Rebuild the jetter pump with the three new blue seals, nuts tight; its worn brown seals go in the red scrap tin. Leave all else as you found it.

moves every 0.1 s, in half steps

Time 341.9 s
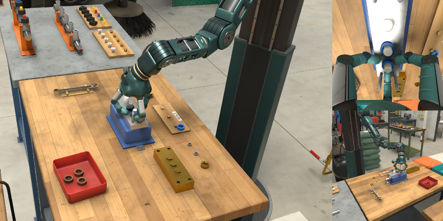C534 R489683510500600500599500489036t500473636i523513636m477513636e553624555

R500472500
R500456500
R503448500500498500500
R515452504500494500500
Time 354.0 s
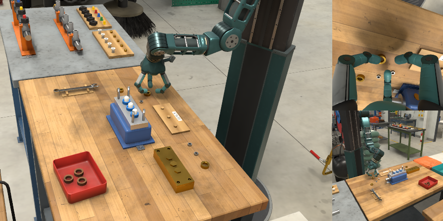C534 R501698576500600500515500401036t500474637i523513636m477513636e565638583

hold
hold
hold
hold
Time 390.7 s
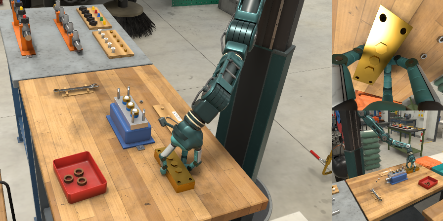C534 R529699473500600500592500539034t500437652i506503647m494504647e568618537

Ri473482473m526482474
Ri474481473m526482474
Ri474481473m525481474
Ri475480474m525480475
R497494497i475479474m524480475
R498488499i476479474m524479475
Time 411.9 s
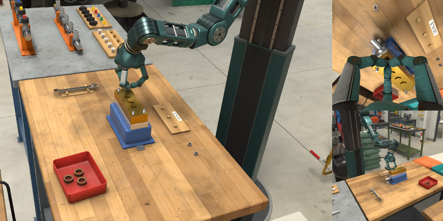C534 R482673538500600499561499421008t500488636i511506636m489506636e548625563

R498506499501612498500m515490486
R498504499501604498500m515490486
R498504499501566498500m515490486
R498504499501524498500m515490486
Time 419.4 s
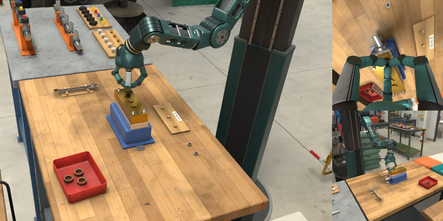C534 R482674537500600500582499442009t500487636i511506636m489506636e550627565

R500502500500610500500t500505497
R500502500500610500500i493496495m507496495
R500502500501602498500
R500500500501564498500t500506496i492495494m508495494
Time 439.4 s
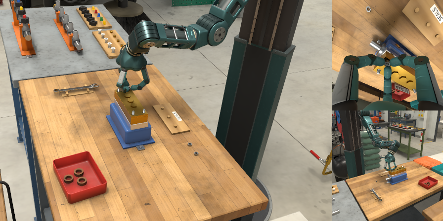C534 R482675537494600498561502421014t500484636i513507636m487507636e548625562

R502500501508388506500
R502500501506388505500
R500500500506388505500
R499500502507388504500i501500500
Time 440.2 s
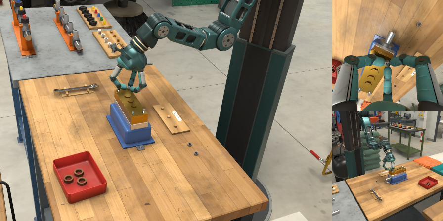C534 R482674537492600497594508533015t500484636i513508636m487508636e559634576

R500500500500500500500
hold
Rt500502501i498499501m502499501
Rt500505501i496498501m504498501
R501502498500502500500m504498500
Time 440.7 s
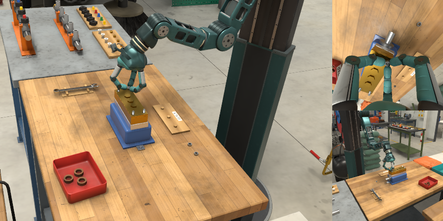C534 R482674537492600497594508534011t500486637i512507637m488507637e559635576

Rt500502500i500500499m505497500
R501502498498506499500t500504496i493496494m507496494
R501502498498522499500t500513489i481489483m518490483
R500502500497542497500t500520483i474485473m525486472
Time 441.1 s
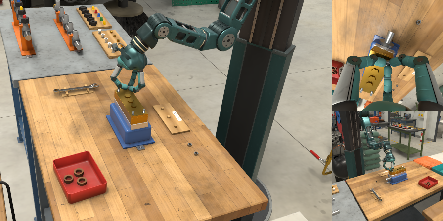C534 R482674537492600497596508526009t500487636i512507636m490506637e559634575

R500502500495572496500t500518485i476486477m522487476
R501502498493598496500t500520483i474485474m525486473
R501502498493610496500t500521481i473484471m527485469
R501502498493612496500t500522480i472484469m527484467
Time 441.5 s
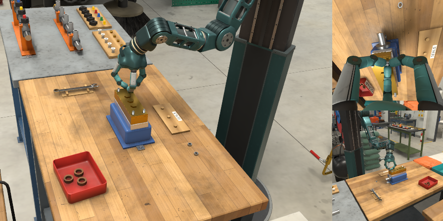C534 R482674537493600497592505461008t500488636i511506636m490506637e556631569

R501502498493612496500
R501502498490612497500
R501502498490610497500
R501500498491602495500
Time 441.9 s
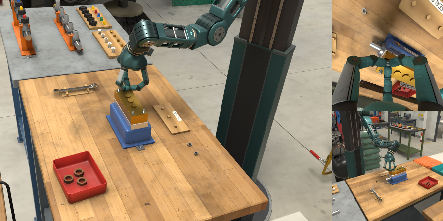C534 R482674537492600496532499405008t500488636i511506636m490506637e546623561

R503500500495566496500
hold
hold
Rm528484465
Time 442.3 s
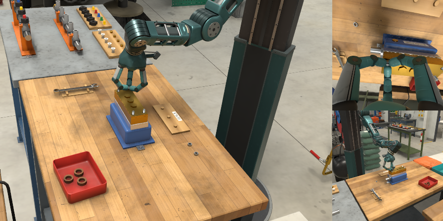C534 R482674537491600496504497400007t500488636i511506637m490506637e542619559

Rt500517485i477487477m523487475
Rt500506496i491495494m509495493
Rt500499500i500500501m499500500
R501502498500498497500t500498500i501501500m499501500
R501502498501494498500t500498500i502501500m498501500
R501502498502478501500t500497500i503502500m497501500
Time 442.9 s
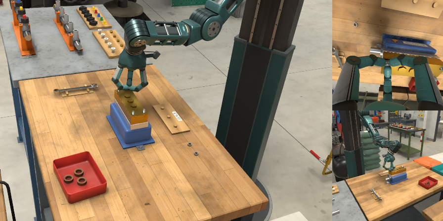C534 R482674537492600497505497400010t500486636i511507637m489506637e542619559

R501502498502458501500t500497500i503502500m497502500
R500502500506428502500t500497500m497502500
R500500500507402504500m498501500
R500498500509392505500
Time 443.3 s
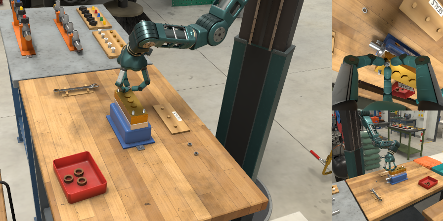C534 R482675537493600496554501416017t500483636i514508637m486508637e549626563

R502498501509390505500t500501500
R502500501509388505500
R499502502507388504500m500500499
R499500502507388504500
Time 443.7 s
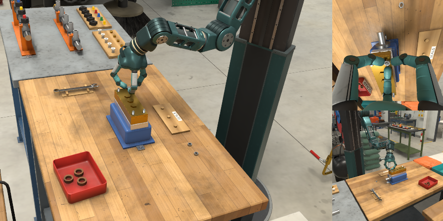C534 R483675537493600497599506485017t500483636i514508637m485508637e558633571

R499500502508396506500
R499500502505436504500
R500500500502478501500
Rt500500501
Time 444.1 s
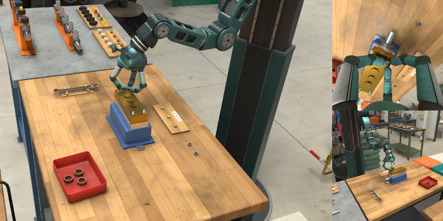C534 R482674537492600497594509534016t500484636i514508637m485508636e559634576

R500502500500500500500
hold
Rt500502500i497498499m502499500
Rt500505500i495497500m504498500
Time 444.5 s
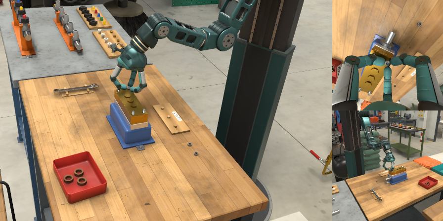C534 R482674537492600497594509534015t500485636i514508637m486508636e560635576

R500502500500502500500m504498500
Rt500499500i500500499m504497500
R501502498500506497500i501500499m502499500
R501502498498522499500t500504498i494497496m504498497
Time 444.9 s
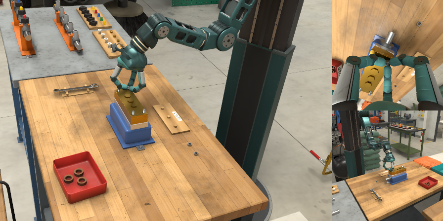C534 R482674537492600497595508532011t500486636i512507637m489506637e559634576

R500502500497542497500t500505498
R500502500495570496500
R500502500493598496500m504498497
R501502498493610496500i493496496m505497496
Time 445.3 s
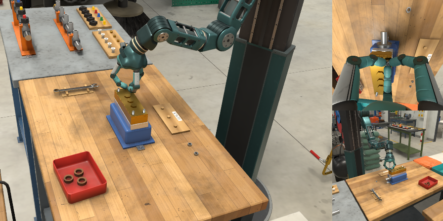C534 R482674537493600496598506481009t500487636i511507636m490506636e557633571

R501502498493612496500t500505497
R501502498493612496500t500506497i492496495m506497496
R501502498491612495500t500506496i492495494m507496495
R501502498491612495500t500507496i491495494
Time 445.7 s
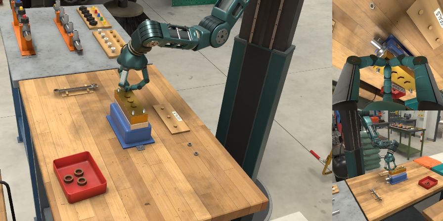C534 R482674537492600496551501414008t500487636i511506637m490506636e549625563

R501502498493604496500i490495493m508495494
R501502498497564497500
R501502498498522499500t500508495i489494492m510494493
hold
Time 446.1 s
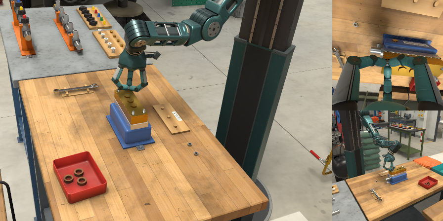C534 R482674537492600497503497400008t500487636i510506636m489506636e542619559

Rt500509494i488494491m511494491
Rt500507495i491495493m509495493
Rt500502499i497498498m503498498
R501502498501494498500t500499500i501500500m499500500
R501502498501478498500t500498500i501501500m499501500
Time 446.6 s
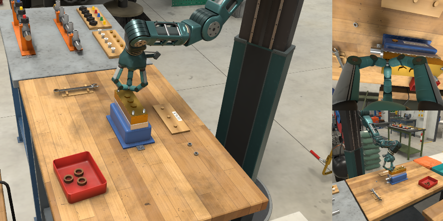C534 R482674537492600497505497400008t500487636i510506636m489506636e542619559

R501504498502458501500t500497500i502501500m498501500
R500502500505428504500t500497500i503502500m497501500
R500500500507402504500
R500500500509390505500
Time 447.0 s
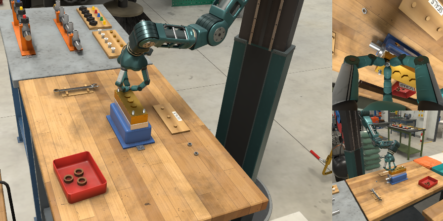C534 R482675537493600496552501415014t500484636i513507636m487508636e549626563

R500500500509388505500
R500500500509388505500
R499500502509390505500t500501500
R500500503509390505500
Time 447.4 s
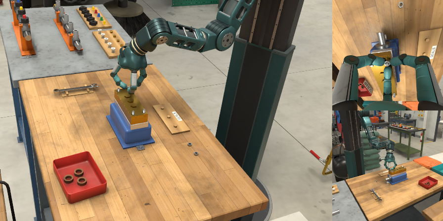C534 R482675537493600497598506483015t500484636i514508636m486508636e558633571

R500500503507396504500
R499500502505434504500
hold
Rt500499501
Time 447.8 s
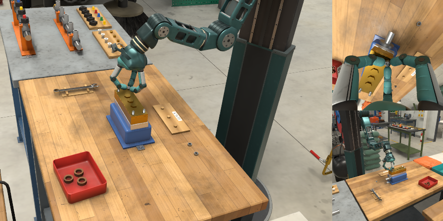C534 R482674537492600497594509532015t500485636i514508636m486508636e560635576

hold
Rt500502501i498499500m502499500
Rt500504501i496498500m504498500
Rt500505500i496498500
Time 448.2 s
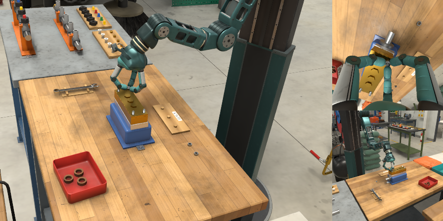C534 R482674537492600497594509532012t500486637i512507637m488507636e560635576

R500502500501502498500t500500499i500500499m504498500
R501502498500506497500t500503497i495497496m505497497
R501502498498522499500
R500502500496542499500m503498497
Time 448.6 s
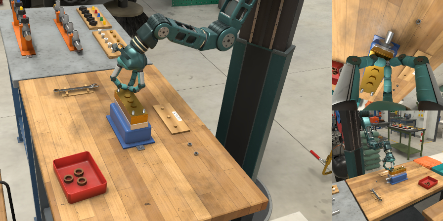C534 R482674537492600497597508525009t500487636i512507636m490506637e559634575

R500502500494572498500m504498497
R500502500494598495500t500504498i494496496m505497496
R501502498491610495500t500505498
R501502498491612495500i493496495m506497495
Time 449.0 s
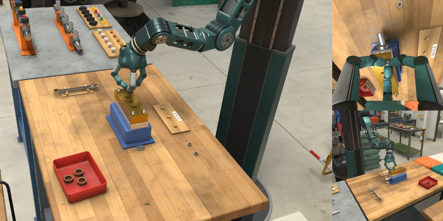C534 R482674537493600496591505459009t500487636i511507636m490506636e556631569

R501502498493610496500t500506497i493495495m507496494
R501502498493610496500i492495495
R501502498491612495500t500507496i492495494m508495493
R501502498491604495500
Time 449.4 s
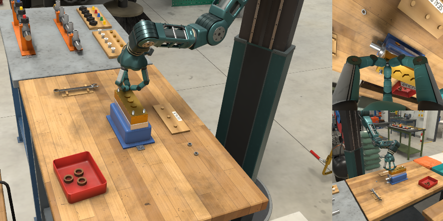C534 R482674537492600496530499405008t500487636i511506636m490506636e545623561

R501502498495564496500t500507496i491494493m510494492
R501502498498522499500
Rt500508495i490494492m511493490
hold
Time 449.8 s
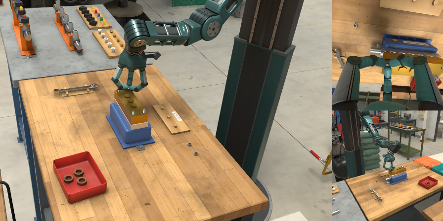C534 R482674537492600497501497400008t500488636i510506636m490506636e541619559

Rt500507496i492495494m509494492
Rt500502499i497498498m503498498
R501504498500494500500t500499500i501500500m499500500
R501504498503478500500t500498500i501501500m499501500
R501504498504456501500t500497500i502501500m498501500
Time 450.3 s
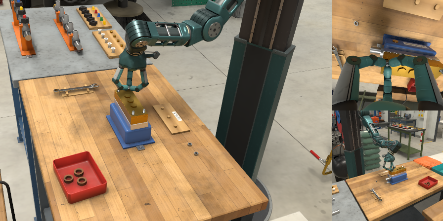C534 R482675537492600497512498401010t500486636i511506636m489507636e542620559

R500502497506426502500i503502500m498501500
R500502497509400505500t500498500i502501500m498501500
R500500500509388508500
R502498501509386508500
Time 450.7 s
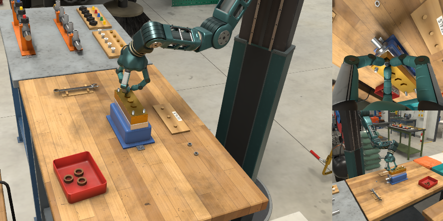C534 R482675537491600497576505436015t500483636i513508636m487508636e552628565

R502498501509388505500
R500500500509388505500
R499502502511390506500
R499500502509396505500
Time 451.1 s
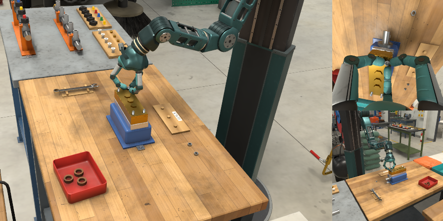C534 R483675537490599497599510514015t500484636i513508636m486508636e560634574

R499498502505432504500i501500500
R499500502500474503500
R500502500
hold
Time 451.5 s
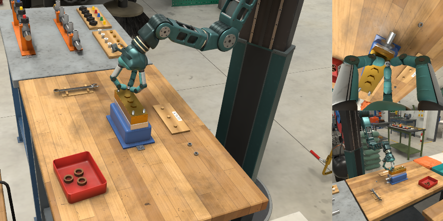C534 R482675537490599496593511534015t500484636i514508636m486508636e561635576

hold
Rt500500501
Rt500504501i496498501m504498501
R500502500500502500500m504498500
R500502500500512500500t500505500i496498500m504497500
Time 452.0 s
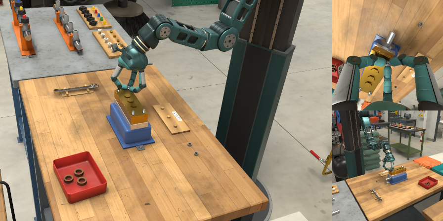C534 R482675537489599496594512532010t500487637i512507637m489506637e561635576

R500502500497528497500t500499500i501501500
R500502500495552496500t500503497i495497496m505497496
R500504500491584495500
R500502500489606494500t500504498i494497497
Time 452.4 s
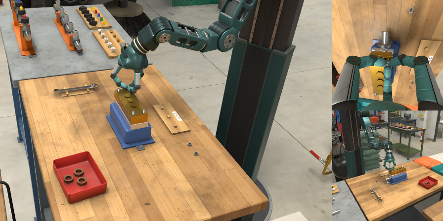C534 R482675537490599495598509484009t500487636i512507636m490506636e560634573

R500502500489614494500t500504498
R500502500489614494500i494496496m505497496
R501502498488612495500t500505498i493496496m506496496
R501502498488612495500t500506497i493496495m507496495
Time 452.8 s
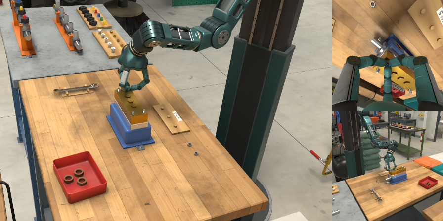C534 R482675537490599495552501415008t500487636i511506637m490506636e551628565

R501502498489612494500i492495495m508495495
R500502500492592494500
R500502500497548497500t500507496i491495493m509494493
hold
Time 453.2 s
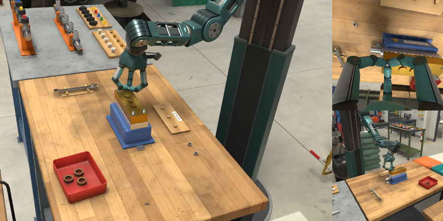C534 R482674537489599496501496400008t500487636i510506637m490506637e543620560

Rt500508495i490494492m510494491
hold
Rt500505497i494496495m506496495
R501502498498498499500t500501500i499500500m501500500
R501502498500488500500t500499500i501500500m499500500
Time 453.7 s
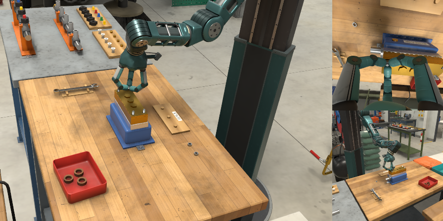C534 R482674537489599495503496400008t500487636i510506637m490506637e543620560

R501502498503470500500t500498500i502501500m498501500
R501504498504446501500t500497500i503501500m498501500
R500502500507414504500t500497500m498501500
R500500500511394506500i502501500m498501500
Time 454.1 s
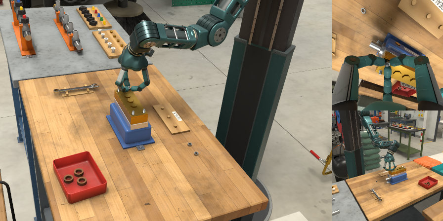C534 R482675537491599495550501414014t500484636i513507637m487507637e548625562

R500500500511388506500t500499500
R500500500511388506500
R500500500512388507500t500501500
R500500500512388507500
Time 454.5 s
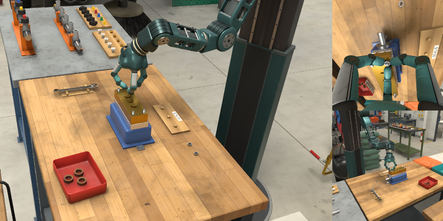C534 R482675537490599496598509481015t500484636i514508637m486508637e558633571

R500500503512390505500
R499500502509408505500
R499500502505450504500
hold
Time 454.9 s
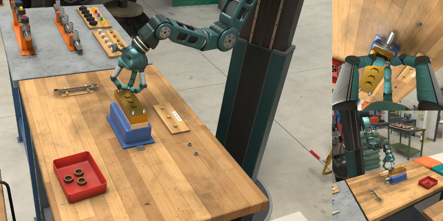C534 R482675537489599496594511534015t500485636i514508637m486508637e561635576

Rt500499501
hold
hold
Rt500501501i498499500m502499500
R500502500498504499500t500505500i496497500m505497500
